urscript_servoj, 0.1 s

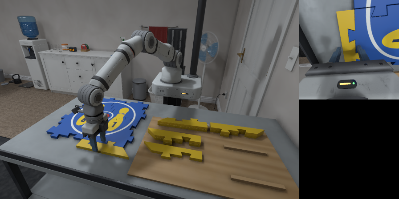R joints 16 63 57 0 61 -105, 747 -194 30, 0 -1 -100, -100 0 0, 52. Torso joints 531. Base. Camera 1198 147 502, -86 -24 -45, -27 96 0
servoj([0.2737, 1.0934, 0.9876, -0.0079, 1.0615, -1.8361])
rq_move(133)
set_torso([0.531])
set_base([0.000, 0.000, 0.0000])

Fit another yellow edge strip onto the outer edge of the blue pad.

servoj([0.2683, 1.0558, 0.9976, -0.0079, 1.0892, -1.8308])
